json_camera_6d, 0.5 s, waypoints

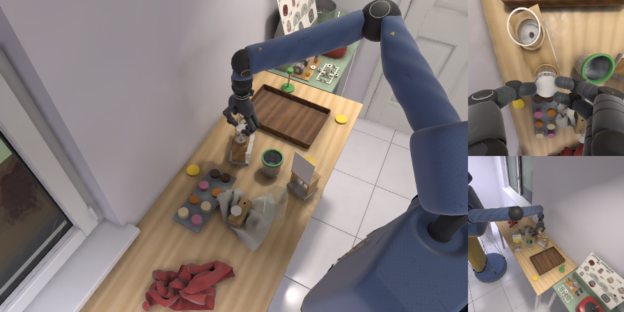R 28 -115 1485, 0 61 79, 81 46 -35, 29, tips 0 -27 159, 15 24 160, -15 24 160. Base. Camera 1294, 0 -61 -79
{"arm": {"position": [0.028, -0.115, 1.485], "rotation": [0.582, -0.646, 0.494, 0.813, 0.463, -0.352], "gripper": 0.029, "thumb": [0.000, -0.027, 0.159], "index": [0.015, 0.024, 0.160], "middle": [-0.015, 0.024, 0.160]}, "base": [0.000, 0.000, 0.000]}

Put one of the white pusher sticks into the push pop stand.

{"arm": {"position": [0.028, -0.110, 1.492], "rotation": [0.582, -0.645, 0.495, 0.813, 0.464, -0.352], "gripper": 0.015, "thumb": [0.000, -0.022, 0.156], "index": [0.015, 0.019, 0.158], "middle": [-0.015, 0.020, 0.159]}, "base": [0.000, 0.001, -0.001]}
